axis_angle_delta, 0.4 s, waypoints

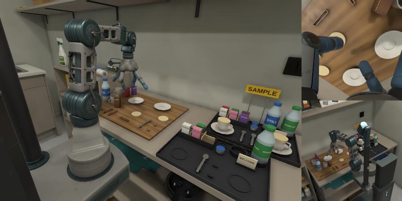R 467 210 1041, -1 -1 -100, 100 6 -1, 46, tips 0 -33 158, 124 0 138, 0 33 157, -124 0 138. Base. Camera -156 -414 1319, 74 55 -39, 60 -80 3

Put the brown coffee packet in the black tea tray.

position: -0.5 10.0 -4.8; rotation: 0.03 -0.02 1.00 23.7; thumb: 0.0 0.0 0.0; index: -0.1 0.0 0.0; middle: 0.0 0.1 0.0; ring: 0.0 0.0 0.0
base: 0.0 0.0 0.0
